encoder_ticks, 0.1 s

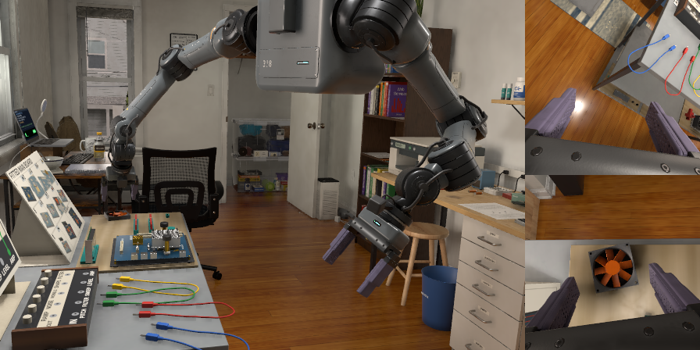R joints 18 80 -71 68 -37 -21 2, 213 -778 97, -9 -48 -87, -98 21 -1, 94. L joints -53 3 38 129 -62 -23 -137, 192 330 171, 53 -28 -80, -8 -96 28, 94. Torso joints 612. Camera 858 932 517, -60 -78 -18, -80 60 3
2249,2959,1245,2821,1622,1810,2073,94,1439,2087,2484,3511,1344,1789,485,94,612

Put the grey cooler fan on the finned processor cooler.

2283,2910,1193,2744,1651,1833,2032,94,1439,2086,2483,3511,1344,1789,485,94,612
